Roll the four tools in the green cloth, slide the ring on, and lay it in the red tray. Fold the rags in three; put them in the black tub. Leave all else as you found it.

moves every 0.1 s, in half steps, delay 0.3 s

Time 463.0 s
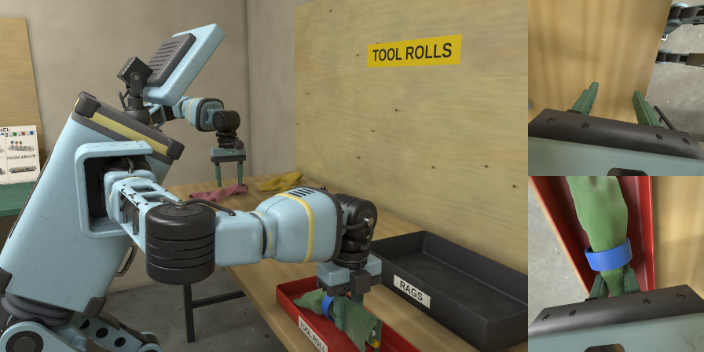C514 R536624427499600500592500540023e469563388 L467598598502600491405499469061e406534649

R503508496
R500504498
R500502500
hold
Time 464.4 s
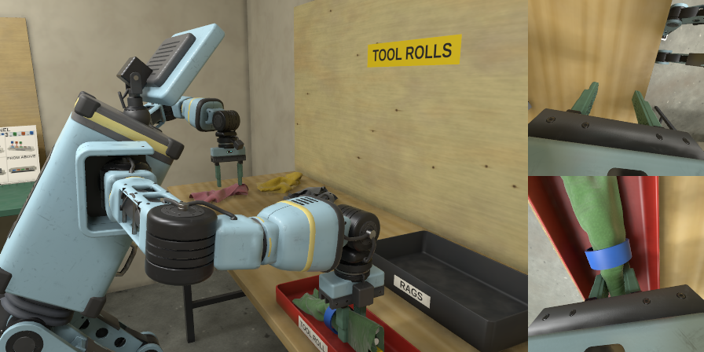C514 R536628425500600501592500540023e469563388 L467598598502600491405500469061e406534649

hold
hold
R500500500500500500510
R500500500500500500504
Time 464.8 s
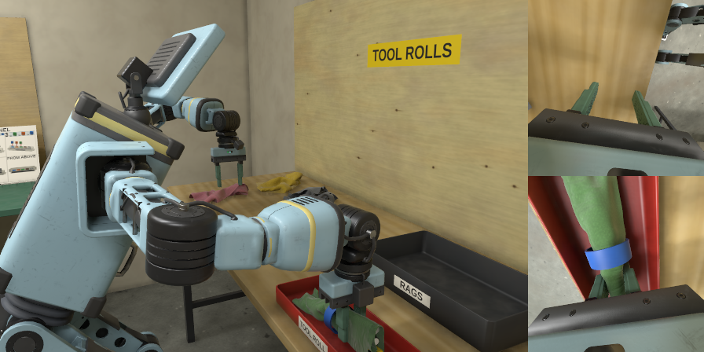C514 R536628425500600500592500540023e469563388 L467598598502600491405499469061e406534649

hold
hold
hold
hold
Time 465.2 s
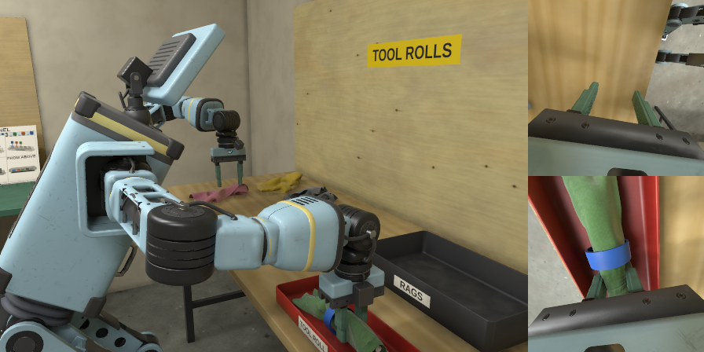C514 R536628425499600500592500540027e469563388 L467598598502600491405499469061e406534649

R500500500500500500505
hold
hold
R500498500
hold
